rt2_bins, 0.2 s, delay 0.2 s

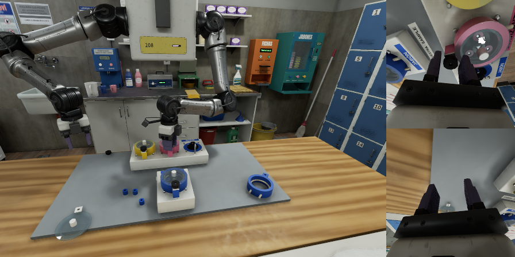R 316 -353 151, 0 0 -100, -42 91 0, 50. L 331 -2 118, 0 0 -100, -89 46 0, 36. Base. Camera 1000 -37 504, -89 18 -42, 19 98 2

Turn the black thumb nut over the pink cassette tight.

0 128 128 128 128 128 128 118 128 128 128 128 128 128 255 128 128 128
